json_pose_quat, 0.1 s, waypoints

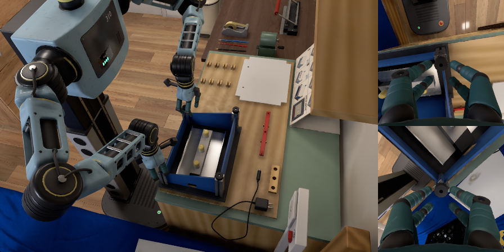R 279 -200 924, 0 0 -100, 70 -72 0, 32, tips 19 -24 131, 19 24 131, -19 24 131, -19 -24 131. L 313 89 924, 0 0 -100, 17 99 0, 31, tips 19 24 131, 19 -24 131, -19 -24 131, -19 24 131. Base. Camera 588 -615 1793, -23 56 -79, 96 27 -9
{"right": {"position": [0.279, -0.200, 0.924], "rotation": [0.001, -0.927, -0.376, 0.000], "gripper": 0.032, "thumb": [0.019, -0.024, 0.131], "index": [0.019, 0.024, 0.131], "middle": [-0.019, 0.024, 0.131], "ring": [-0.019, -0.024, 0.131]}, "left": {"position": [0.313, 0.089, 0.924], "rotation": [0.001, -0.087, -0.996, -0.001], "gripper": 0.031, "thumb": [0.019, 0.024, 0.131], "index": [0.019, -0.024, 0.131], "middle": [-0.019, -0.024, 0.131], "ring": [-0.019, 0.024, 0.131]}, "base": [0.000, 0.000, 0.000]}

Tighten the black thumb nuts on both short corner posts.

{"right": {"position": [0.296, -0.206, 0.924], "rotation": [-0.002, -0.633, -0.774, -0.004], "thumb": [0.019, -0.024, 0.132], "ring": [-0.019, -0.023, 0.131]}, "left": {"position": [0.313, 0.090, 0.924], "rotation": [0.002, -0.072, -0.997, -0.001], "gripper": 0.032, "middle": [-0.019, -0.025, 0.131]}, "base": [0.001, 0.000, 0.001]}
